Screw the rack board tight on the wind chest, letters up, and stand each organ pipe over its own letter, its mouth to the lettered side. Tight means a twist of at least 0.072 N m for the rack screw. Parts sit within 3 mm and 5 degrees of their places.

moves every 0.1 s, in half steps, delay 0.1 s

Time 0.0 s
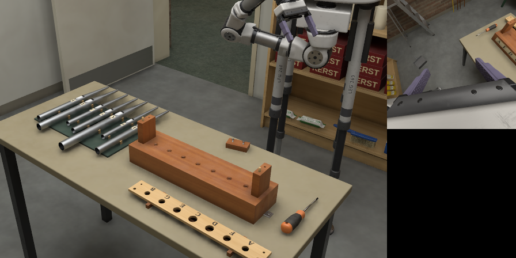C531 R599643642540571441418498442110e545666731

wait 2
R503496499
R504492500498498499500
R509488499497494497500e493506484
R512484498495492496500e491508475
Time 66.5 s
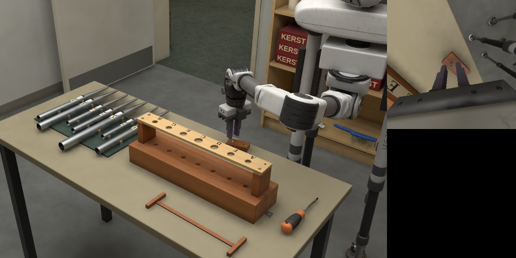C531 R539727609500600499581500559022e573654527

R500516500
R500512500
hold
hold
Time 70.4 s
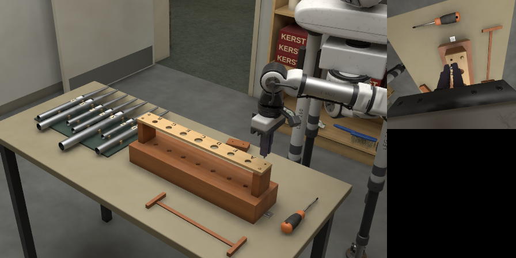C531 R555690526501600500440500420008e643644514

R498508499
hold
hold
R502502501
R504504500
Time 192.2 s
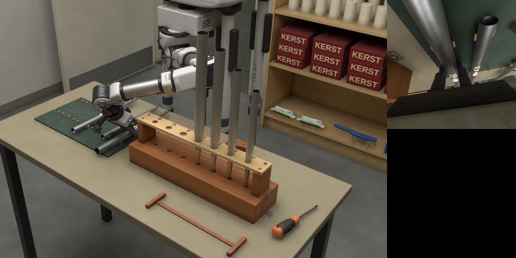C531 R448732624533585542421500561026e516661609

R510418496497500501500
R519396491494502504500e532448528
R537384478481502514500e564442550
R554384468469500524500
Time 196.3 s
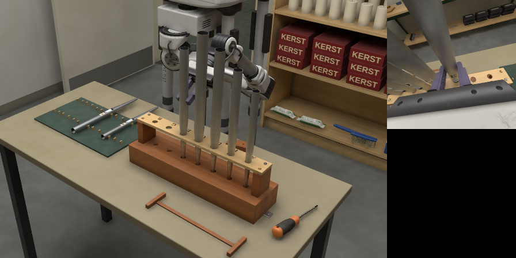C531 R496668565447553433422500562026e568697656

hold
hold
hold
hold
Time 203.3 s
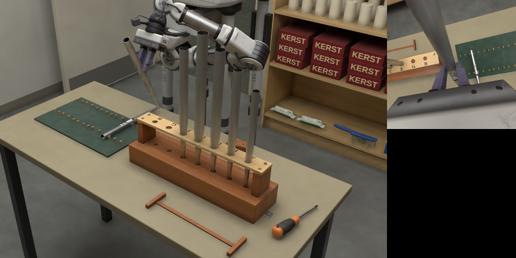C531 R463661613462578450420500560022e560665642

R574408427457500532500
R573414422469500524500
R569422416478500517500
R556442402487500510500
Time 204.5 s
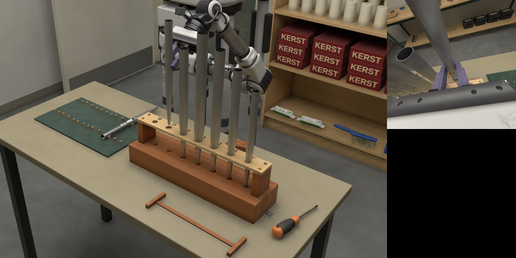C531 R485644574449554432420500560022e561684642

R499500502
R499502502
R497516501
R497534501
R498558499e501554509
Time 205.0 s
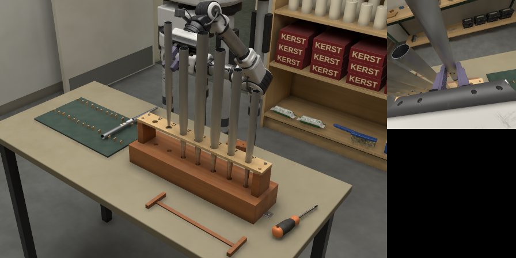C531 R484648574449554433420500560022e562687643

R500574500e497568512
R500580500500502500500
R499574502
R499558502
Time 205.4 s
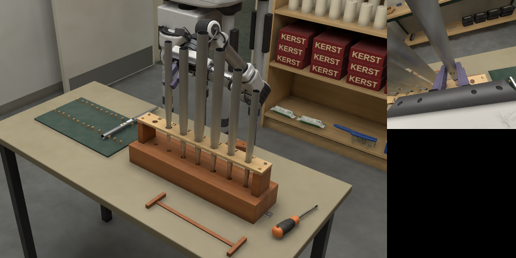C531 R484663574449553433421500561022e561701646

R500542500
R502526501
R500516500
R500508500
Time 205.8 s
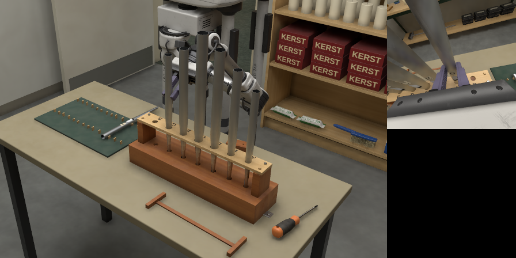C531 R484670574449553433421500561022e561707649

hold
hold
hold
R500502500501500498513
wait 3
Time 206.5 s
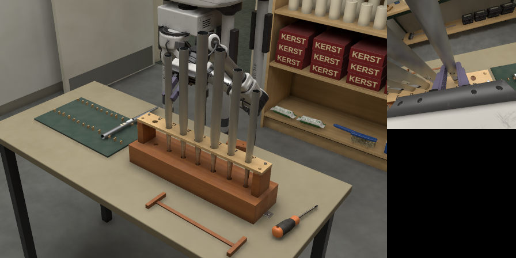C531 R484670574449553433421500561022e561707649

hold
hold
hold
hold
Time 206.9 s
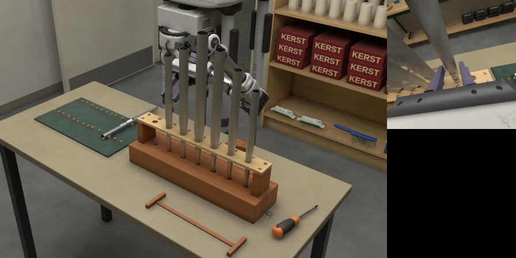C531 R484670574449554433421500561035e561707649

hold
hold
R501500503
R511500515
R521502533500500500497
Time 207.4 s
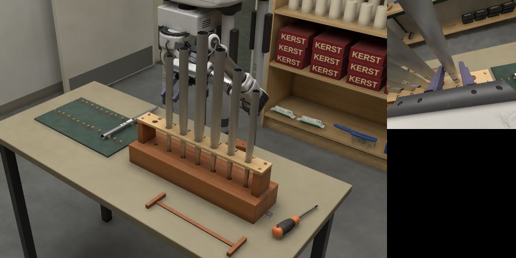C531 R484671575449554433421500561035e561708650

R525510560503500499500
R513522583506500496500
R480544591519500484500
R444562587535500473500
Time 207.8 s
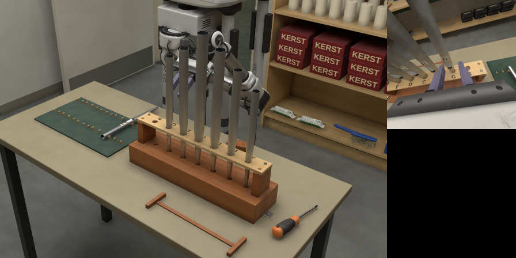C531 R488674589450557434420500560032e565709658

R426572580550500462500
R425572577560500455500
R428566574563500452500
R430562571561502452500e435360400
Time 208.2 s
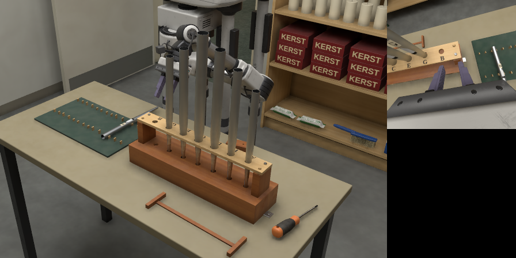C531 R473688606471588461420501560032e561684641

R429558568560502453500e422340420
R427556567560500453500e404328434
R423554561562498454500e370374421
R416552552561500456500
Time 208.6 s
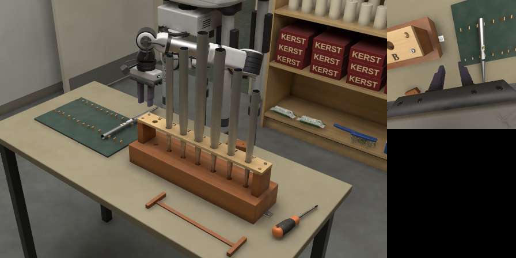C531 R458700620505600504421502561032e540652625

R407552542555500462500
R404552534545500469500
R423556529530500480500
R451560525515500491500
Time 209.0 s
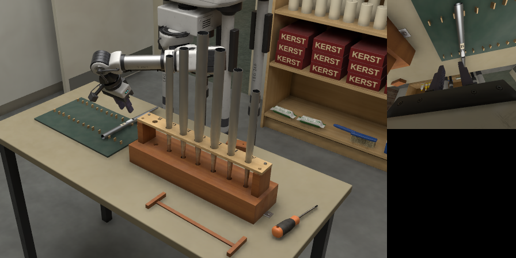C531 R439712628531587539421501561032e509656608

R481552520503500497500
R497538514
R503520508499500502500
R503508503
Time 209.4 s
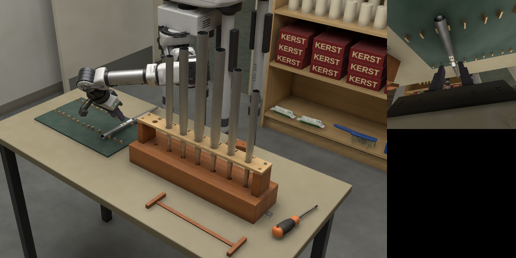C531 R436721632534584542421501561032e505660606

hold
hold
R503512503
R505526509
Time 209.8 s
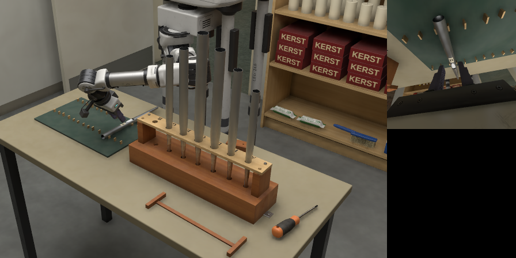C531 R436722632533584542421501561032e506661606

R506538511
R506540511499502502500
R504534506
R501524503
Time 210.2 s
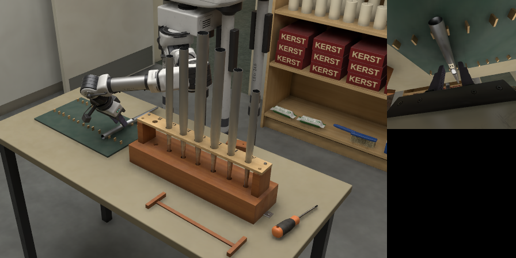C531 R437730635533585542421500562032e506664605

R500514500
hold
hold
R500500500500500500481
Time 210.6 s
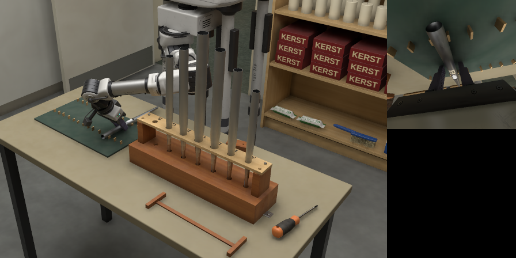C531 R437732635533585542421500562032e506665605

hold
hold
hold
hold
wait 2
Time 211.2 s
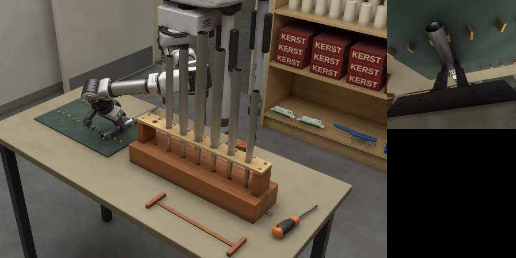C531 R437732635533585542421500562019e506665605

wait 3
R500478500
R502454501
R504424495
R508400490495500502500
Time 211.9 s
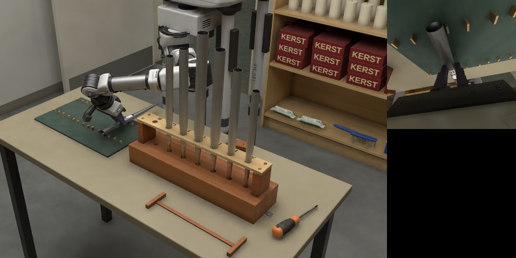C531 R438723634533585541421500562019e507660606

R514382477481500514500e545436532
R519378469468500526500
R523380460452500537500
R522382453441500543500
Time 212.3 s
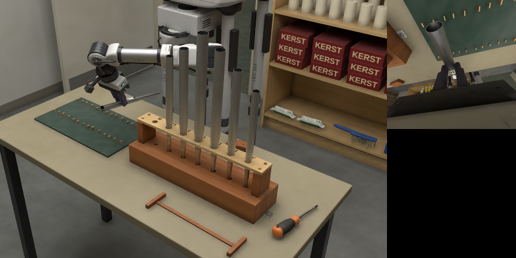C531 R441698628517596521421500562019e521646616

R521382450437500548500
R521380450436500549500
R521376448436500551500
R524374447434498551500e585540557
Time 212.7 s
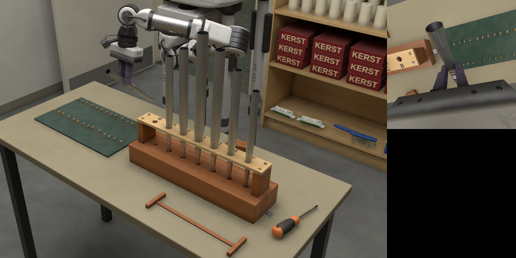C531 R445673617481595474421501561019e542644632

R527374444436498551500e575558548
R533374440439500548500
R546382435449500540500
R558396429462500530500
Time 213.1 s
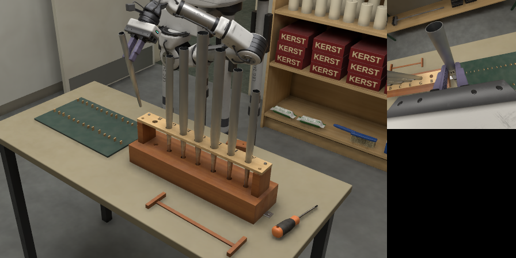C531 R453647605454564439420500561019e556656640

R570430419478500517500
R581466414491500507500
R573500422
R557520439
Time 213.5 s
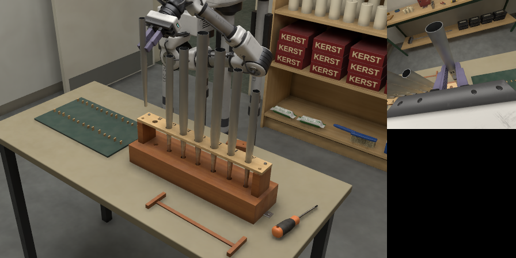C531 R467637590449554433421500561019e560666643

R532530464
R514532486
R503520499
hold
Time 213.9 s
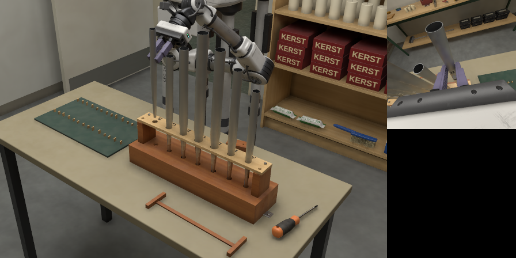C531 R473643583449554433421500561019e563675644

hold
R499518502499500502500
R499536502
R500558500
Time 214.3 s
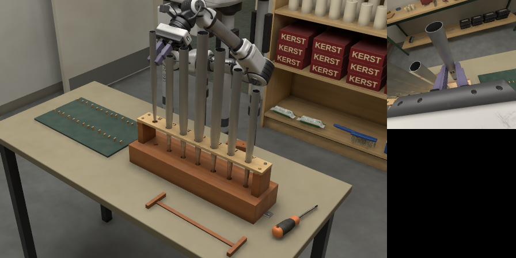C531 R473647583449553433420500561019e563679645

R500572500
R500580500
R500576500
R500560500
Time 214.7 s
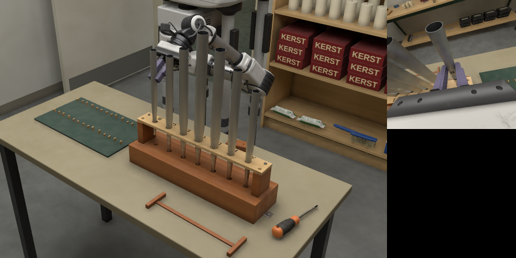C531 R472663583448553433421500561019e565692649

R500542500
R499526502
R499516502
R500508500
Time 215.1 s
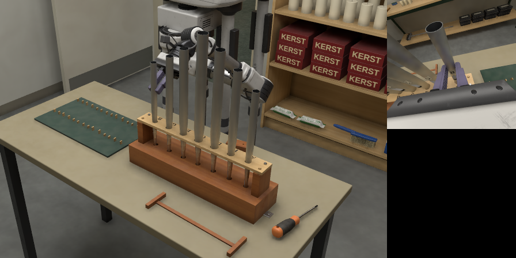C531 R472670584448553433421500561019e565697651

hold
hold
hold
R500500500500500500513
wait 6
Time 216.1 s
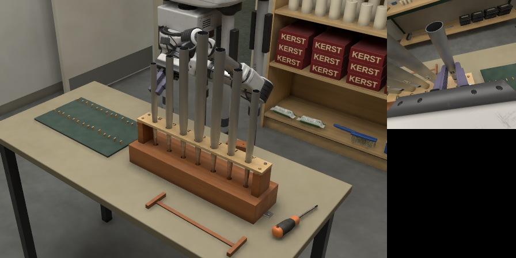C531 R472670584448553433421500561021e565698651

hold
R507500509
R520500525
R537498548
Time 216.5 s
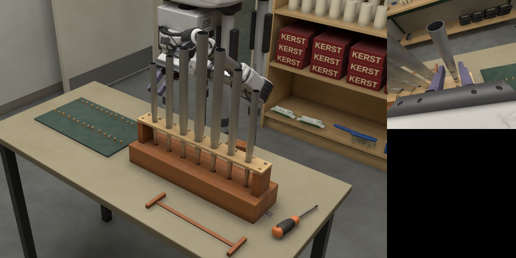C531 R473670585448553433421500561032e566699653

R553496570
R560488581
R558476576
R547472560e503516525
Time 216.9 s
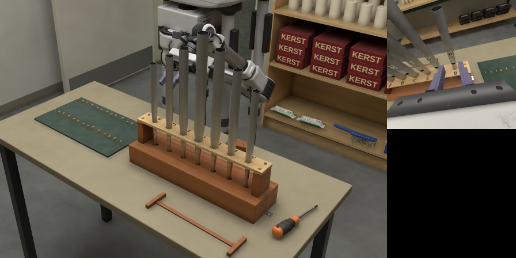C531 R484668599448553432420500561032e570703667

R533478542e494514500
R516488524
hold
R501498503
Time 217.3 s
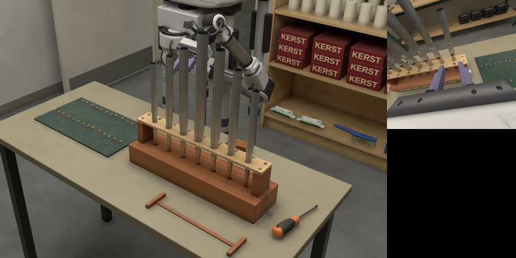C531 R490664607448553433421500561032e570705668

hold
hold
hold
hold
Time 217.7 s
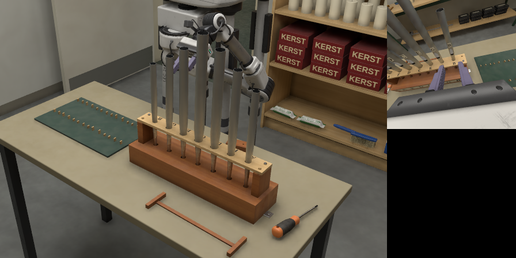C531 R490664607448553433421500561032e570705668

hold
hold
hold
hold
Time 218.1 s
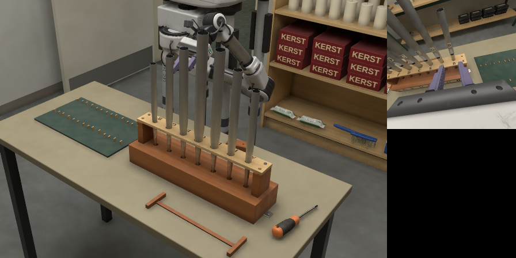C531 R490664607448553433421500561032e570705668

done
